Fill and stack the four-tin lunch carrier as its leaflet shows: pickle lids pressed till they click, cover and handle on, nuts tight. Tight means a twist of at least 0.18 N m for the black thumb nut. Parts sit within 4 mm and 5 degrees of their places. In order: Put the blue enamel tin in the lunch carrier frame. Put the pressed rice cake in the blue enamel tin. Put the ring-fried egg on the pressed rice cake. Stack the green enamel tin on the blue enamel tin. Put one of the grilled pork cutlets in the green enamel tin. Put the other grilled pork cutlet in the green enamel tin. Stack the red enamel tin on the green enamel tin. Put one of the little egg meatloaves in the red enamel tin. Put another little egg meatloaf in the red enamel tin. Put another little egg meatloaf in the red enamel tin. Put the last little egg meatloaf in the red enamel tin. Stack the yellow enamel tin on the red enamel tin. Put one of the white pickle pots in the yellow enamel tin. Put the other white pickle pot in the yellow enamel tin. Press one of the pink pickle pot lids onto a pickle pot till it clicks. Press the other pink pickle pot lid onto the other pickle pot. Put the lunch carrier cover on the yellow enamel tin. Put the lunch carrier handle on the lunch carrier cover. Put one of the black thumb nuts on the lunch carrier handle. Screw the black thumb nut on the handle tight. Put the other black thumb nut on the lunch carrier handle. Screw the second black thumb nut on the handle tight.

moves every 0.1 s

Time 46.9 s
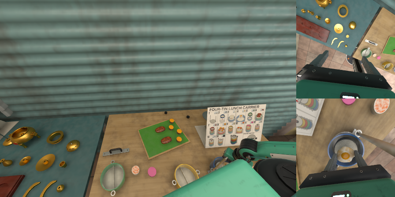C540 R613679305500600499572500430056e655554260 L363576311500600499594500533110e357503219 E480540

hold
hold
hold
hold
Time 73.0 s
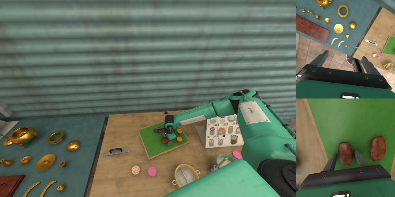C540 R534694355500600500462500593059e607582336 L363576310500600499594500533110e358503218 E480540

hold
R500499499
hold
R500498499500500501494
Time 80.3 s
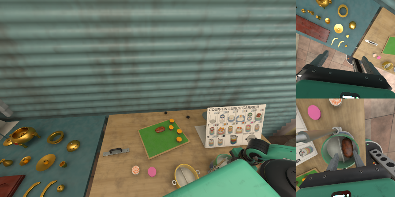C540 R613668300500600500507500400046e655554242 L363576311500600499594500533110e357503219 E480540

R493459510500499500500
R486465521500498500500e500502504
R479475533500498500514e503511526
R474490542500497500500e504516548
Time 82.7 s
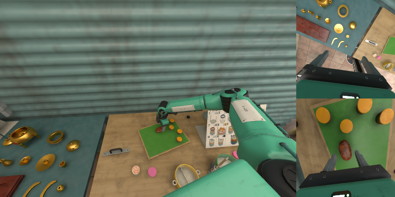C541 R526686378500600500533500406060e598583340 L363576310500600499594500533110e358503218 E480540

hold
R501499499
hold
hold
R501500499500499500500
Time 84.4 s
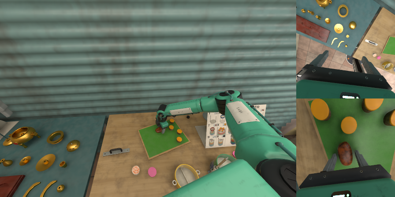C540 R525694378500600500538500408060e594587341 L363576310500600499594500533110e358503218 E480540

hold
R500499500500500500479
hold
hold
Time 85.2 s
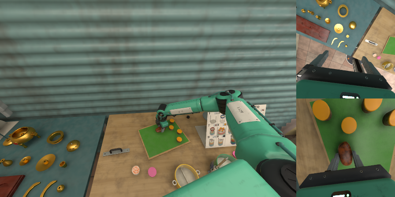C540 R525691378500600500538500408043e595586341 L363576310500600499594500533110e358503218 E480540

R504477498500498500500
R510473495500493500500
R522476491500484500500
R533482487500476500500
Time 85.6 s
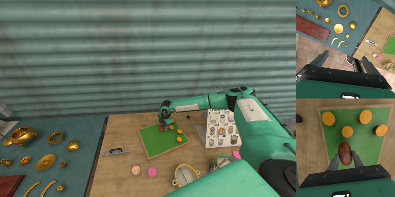C540 R532681375501600500554500416042e602580339 L363576310500600499594500533110e358503218 E480540

R543487484500469500500
R549490482499464500500e536484480
R550491481499462500500
R548491479500463500500
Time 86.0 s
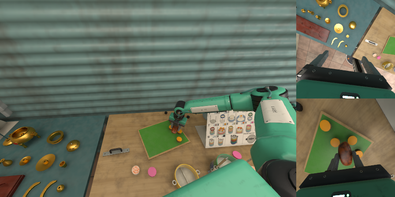C540 R553677368500600500590500457042e619573329 L363576310500600499594500533110e357503218 E480540

R548491477500463500500
R546491475500462500500
R544491473500462500500
R542491471500462500500
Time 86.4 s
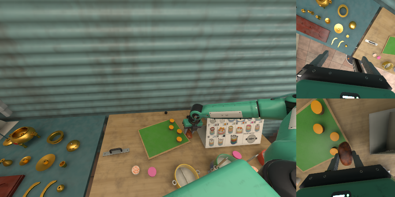C540 R573673356500600501599500513042e636568312 L363576310500600499594500533110e357503218 E480540

R540491468499462500500
R539491466499462500500
R536491464500462500500
R535491461500461500500
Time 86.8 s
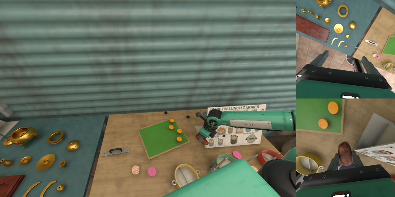C540 R590669341500600500575500566042e648564291 L363576311500600499594500533110e357503219 E480540

R533491459500462500500
R532491457500463500500e516493445 Le500500502
R531491457500463500500e512492442
R528491458500464500500e508489446
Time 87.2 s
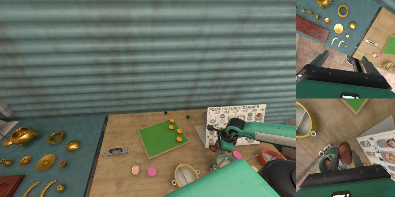C540 R604666323499600501527500596042e655560266 L363576311500600499594500533110e357503219 E480540

R524493463500469499500e504486457
R519494472500475499500e502487466
R513495481500483500500e499493478
R508497488499490500500
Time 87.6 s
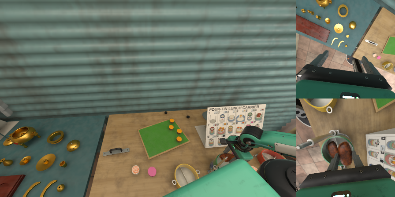C540 R612663312500600501494499600042e656555250 L363576311500600499594500533110e357503220 E480540

R504498494
R501499498500499500500
hold
hold
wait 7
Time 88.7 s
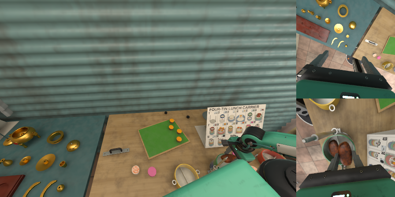C540 R612663311500600500492500600042e656554249 L363576311500600499594500533110e357503219 E480540

R501505498
R502511498
R501516498
R500520499
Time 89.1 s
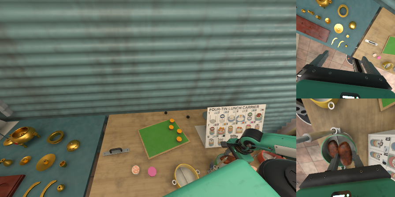C540 R613668311500600500492500600042e656555252 L363576311500600499594500533110e357503219 E480540

R500520499
R500518499
R500514499
R500508499
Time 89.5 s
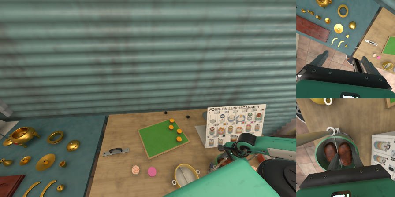C540 R613677311500600500492500600042e656557259 L363576311500600499594500533110e357503219 E480540

R500503499
R500500499500500499510
R500499499500500500504
hold
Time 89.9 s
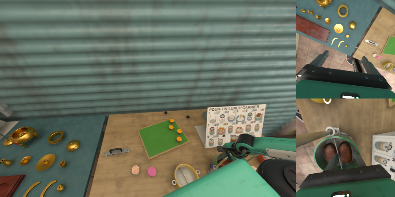C540 R613678311500600500492500600046e656557260 L363576311500600499594500533110e357503219 E480540

hold
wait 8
R500498496
R500496494
R500491495
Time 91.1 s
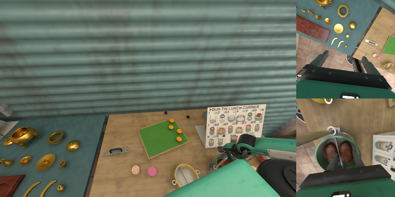C540 R613677310500600500492500600046e656556259 L363576311500600499594500533110e357503219 E480540

R500485497
R500478498
R500471499
R504462503501499499500e499492473
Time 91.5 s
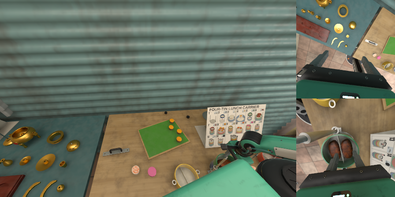C540 R613668309500600500492500600046e656553251 L363576311500600499594500533110e357503219 E480540

R509458507500498500500e499492471
R519465514500497500500e498496482
R529478522500495500484e499498496
R537494530500493500500e501501509
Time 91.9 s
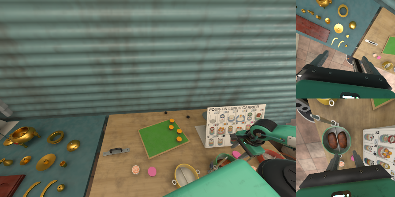C540 R621653316500600501486499599046e655551243 L363576311500600499594500533110e357503220 E480540

R542508533500492500500e502507518
R546516532500492500500e502508522
R548519526500492499500e501508524
R550519519501492499500e500506521
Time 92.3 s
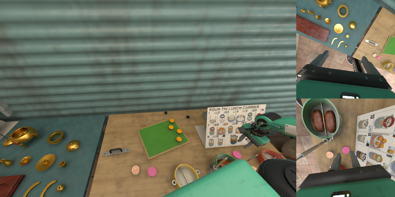C540 R641659329500600500474500597030e656554251 L363576311500600499594500533110e357503219 E480540

R552519513501492499500e500507517
R553519505500492499500e500509515
R554519499500492500500e500508513
R555520495501492500500
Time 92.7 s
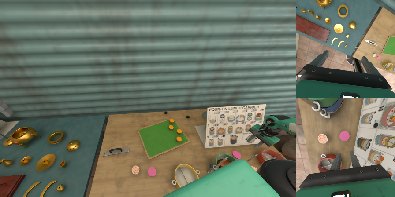C540 R665669333499600500462500593030e656558258 L363576311500600499594500533110e357503219 E480540

R553519492501492499500
R548520491500493499500
R539520492500494499500
R525517495
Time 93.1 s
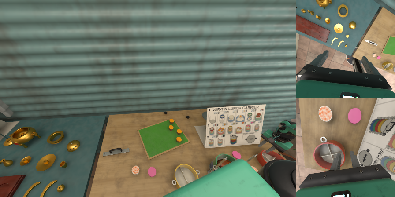C540 R686678330500600500453500588030e655561267 L363576311500600499594500533110e357503219 E480540

R512512497
R504506498500499499500
hold
hold
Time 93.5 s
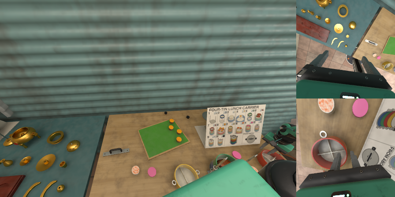C540 R689682329500600500451500587030e654563270 L363576311500600499594500533110e357503219 E480540

hold
hold
hold
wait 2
R498499498
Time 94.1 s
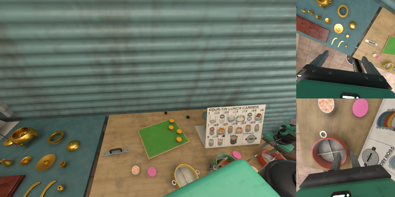C540 R689682329501600500451500587030e654563270 L363576311500600499594500533110e357503219 E480540

hold
hold
hold
R500500500
R500502501e499499508
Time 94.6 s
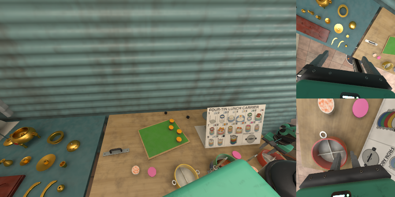C540 R689682330501600500451500587030e654563271 L363576311500600499594500533110e357503219 E480540

R500503501e499499512
R501503501501501501500
R501503501
R500504500500500500500
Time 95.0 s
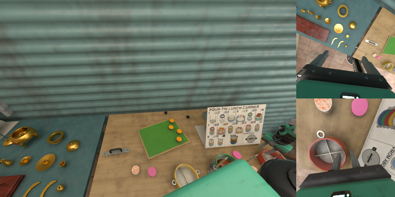C540 R689684330500600501452499588030e653562274 L363576311500600499594500533110e357503219 E480540

R500504499
R500504499
R499504499
R499504500
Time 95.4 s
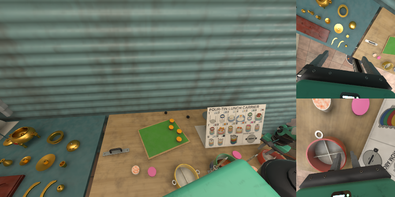C540 R689686330500600500452500588030e653563277 L363576311500600499594500533110e357503219 E480540

R500504499
R500504499
R500504499
R499504499
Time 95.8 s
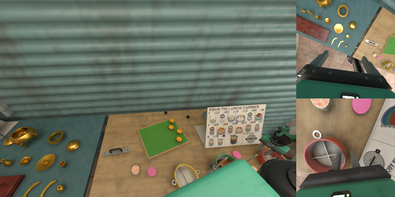C540 R689689331500600500452500588030e652564281 L363576311500600499594500533110e357503219 E480540

R499504498
R500504498
hold
hold
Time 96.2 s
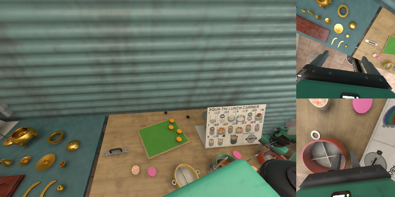C540 R689691330500600500452500588030e651565283 L363576311500600499594500533110e357503219 E480540

hold
R499499499500500500470
hold
hold
hold
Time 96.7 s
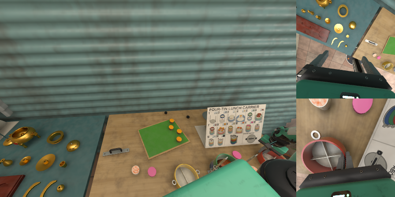C540 R689691330500600500452500588004e651565283 L363576311500600499594500533110e357503219 E480540

hold
R500494499
R500488499e503494491
R499476498e506487482 Le501498502
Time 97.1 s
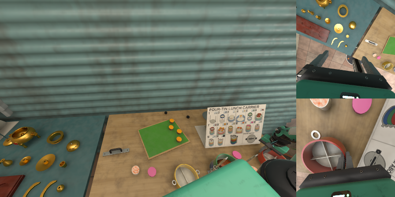C540 R690689330500600500452500588004e652564281 L363576311500600499594500533110e357503219 E480540

R497462498
R498450498
R495443499
R492442498500501500500
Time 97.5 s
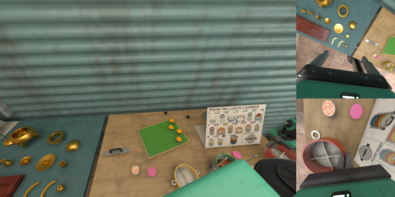C540 R688669330500600500452500588004e655555265 L363576311500600499594500533110e357503219 E480540

R489443498500502500500
R483443497500503501500e500481468
R477447496500503501500e498482469
R470452494500504500500e497482473
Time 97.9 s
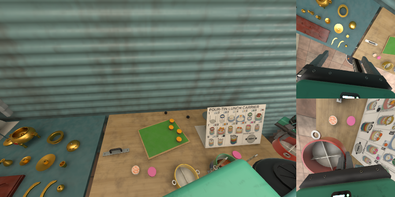C540 R681644329500600501455499589004e655545250 L363576311500600499594500533110e357503219 E480540

R461457493500506500500e496483476
R453467493500507501500
R446477492499508501500
R443484491499509501500
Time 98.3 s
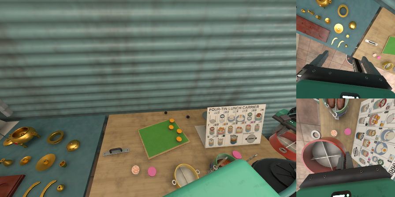C540 R662629327501600501465500594004e653537241 L363576311500600499594500533110e357503220 E480540

R442487491500509501500e497492490
R442488491500509501500
R442488491500509501500
R441490490499509501500
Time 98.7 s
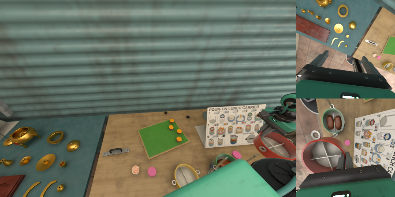C540 R637623324501600501479499598004e651533238 L363576311500600499594500533110e357503220 E480540

R442493490499509502500e501501507
R447502492500508501500e503506511
R458513493500506501500
R473518495499504501500
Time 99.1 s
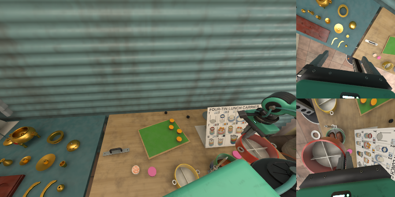C540 R615624321501600501490499600004e652533242 L363576311500600499594500533110e358502219 E480540

R487517497
R496511498
R498503498500500501500
hold
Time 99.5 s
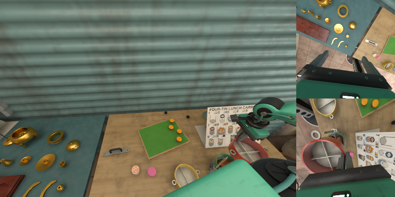C540 R612629320500600501492499600004e652534246 L363576311500600499594500533110e357502219 E480540

hold
hold
hold
hold
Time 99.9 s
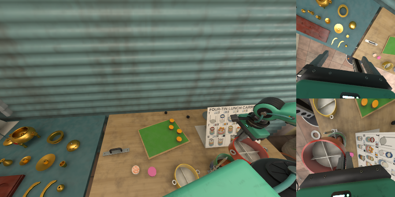C540 R612629320500600501492499600004e652534246 L363576311500600499594500533110e357503219 E480540

hold
R500499498
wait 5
R501499499
hold
hold
